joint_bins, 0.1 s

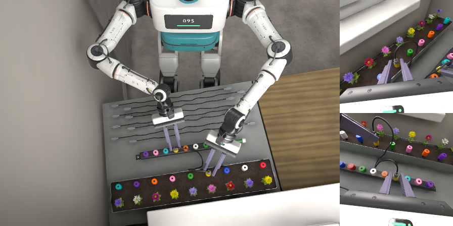R joints 97 26 -102 94 54 -56 67, 644 -44 867, 68 20 -71, 28 -96 0, 27. L joints 105 23 -114 66 94 -36 22, 747 107 905, 65 -29 -70, -41 -91 0, 27. Torso joints 244. Base. Camera 919 28 2081, -33 -8 -94, -5 100 -6

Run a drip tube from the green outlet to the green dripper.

130 129 129 130 130 127 127 54 130 130 128 132 127 127 130 54 128 128 128 128
